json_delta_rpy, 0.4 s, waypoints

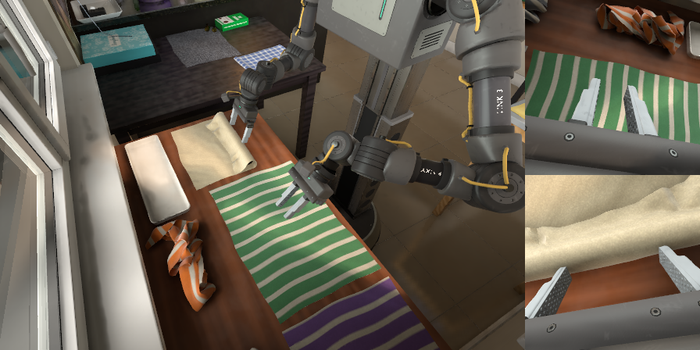R 425 -209 850, 34 -3 -94, -7 -100 0, 110. L 522 260 978, 71 -4 -71, -5 -100 0, 31. Camera 783 602 1606, -32 -57 -76, -86 51 -1

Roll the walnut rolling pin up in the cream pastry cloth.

{"right": {"position": {"x": -7.4, "y": 0.1, "z": -1.0}}, "left": {"position": {"x": -0.1, "y": 0.1, "z": 0.0}}}
